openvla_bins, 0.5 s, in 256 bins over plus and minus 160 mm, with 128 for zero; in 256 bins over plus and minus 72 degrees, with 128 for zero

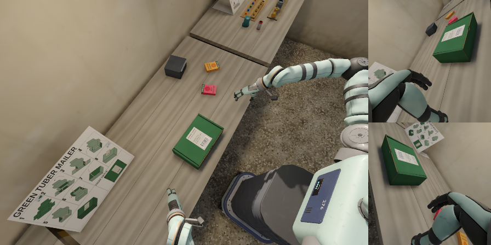R 314 -123 906, 4 40 92, -99 -7 7, 62, tips 13 2 105, 18 76 105, 3 77 105. L -34 330 725, 4 40 92, 41 83 -38, 61, tips 13 -2 105, 18 -76 105, 3 -76 105. Base. Camera 937, -4 -40 -92

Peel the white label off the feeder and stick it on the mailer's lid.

128 128 128 128 128 128 196 128 128 128 128 128 128 128 128 128 127 129 128 128 128 128 193 128 128 128 128 128 128 128 128 128 128 128 128
